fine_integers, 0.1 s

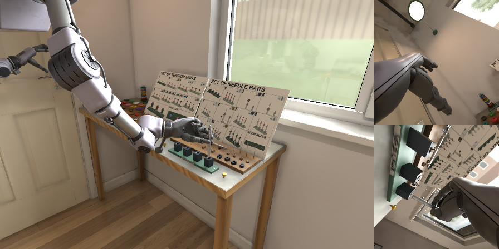R 180 -691 113, -17 -98 -11, 98 -18 1, 5, tips 15 37 124, 21 57 126, 5 57 124, -12 43 56, -28 40 51. L 289 257 339, 92 -15 -37, -34 20 -92, 96, tips 15 12 123, 26 -105 124, 5 -106 125, -16 -106 122, -40 -102 103. Base. Camera -482 -909 434, 85 39 -35, 42 -91 1
17986,-69073,11293,14308,11897,-12718,504,1504,3699,12394,2127,5665,12572,500,5740,12444,-1178,4294,5568,-2778,4030,5050,28896,25704,33912,-12420,16921,-10112,9600,1502,1199,12308,2592,-10546,12442,500,-10623,12529,-1612,-10635,12168,-3973,-10205,10317,0,0,0

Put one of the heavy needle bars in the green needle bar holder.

17983,-69118,10999,14489,11947,-12556,0,1611,4633,12104,2078,5022,12296,500,5424,12276,-1158,4246,5584,-2739,3960,5120,28882,25701,33928,-12440,16933,-10104,9600,1500,1194,12310,2592,-10540,12445,500,-10616,12531,-1612,-10633,12168,-3972,-10201,10319,5,0,1
